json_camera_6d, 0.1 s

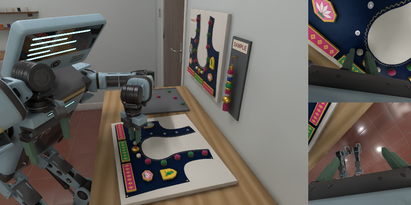R -288 123 615, 1 90 43, -36 41 -84, 110. L -81 154 933, 2 90 43, 75 27 -60, 27. Base. Camera 590, -1 -90 -43
{"right": {"position": [-0.288, 0.123, 0.615], "rotation": [0.934, 0.143, -0.329, -0.358, 0.407, -0.840], "gripper": 0.110}, "left": {"position": [-0.081, 0.154, 0.933], "rotation": [0.657, -0.336, 0.675, 0.754, 0.275, -0.597], "gripper": 0.027}, "base": [0.000, 0.000, 0.000]}

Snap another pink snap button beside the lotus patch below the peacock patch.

{"right": {"position": [-0.288, 0.123, 0.615], "rotation": [0.934, 0.142, -0.329, -0.358, 0.407, -0.840], "gripper": 0.110}, "left": {"position": [-0.080, 0.126, 0.946], "rotation": [0.657, -0.336, 0.675, 0.754, 0.275, -0.596], "gripper": 0.031}, "base": [0.000, 0.000, 0.000]}
